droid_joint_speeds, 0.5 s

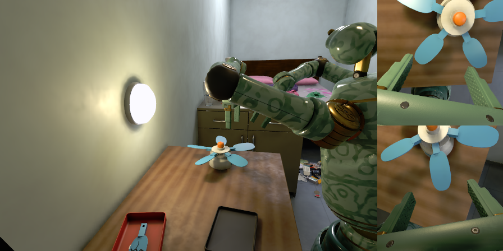R joints 121 28 -100 119 -110 59 16, 464 32 964, 23 51 -83, 91 -42 -1, 80. L joints 138 46 -109 112 -100 106 -133, 469 205 1009, 1 0 -100, 31 -95 1, 80. Torso joints 214. Base. Camera -99 898 1317, 73 -59 -34, -64 -76 -5

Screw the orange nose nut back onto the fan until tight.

[0.02, 0.03, 0.02, 0.03, 0.02, 0.02, -0.01, 0.27, 0.03, 0.01, 0.02, 0.03, 0.01, 0.03, 0.01, 0.27, 0.000, 0.000, 0.000, 0.000]
